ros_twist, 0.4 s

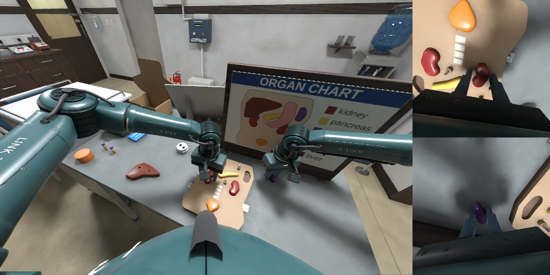R 417 -256 20, 6 0 -100, -14 99 -1, 24. L 406 -9 33, 1 0 -100, 38 92 0, 41. Base. Head 0 42. Camera 113 0 493, 74 0 -67, 0 -100 0

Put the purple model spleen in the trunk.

right_twist: {linear: {x: -0.001, y: 0.000, z: 0.027}, angular: {x: 0.00, y: 0.00, z: 0.00}}
right_gripper: {position: 0.021}
left_twist: {linear: {x: 0.000, y: -0.001, z: 0.024}, angular: {x: 0.00, y: 0.00, z: 0.00}}
left_gripper: {position: 0.040}
cmd_vel: {linear: {x: 0.000, y: 0.000}, angular: {z: 0.000}}
head: {pan: 0.00, tilt: 0.00}
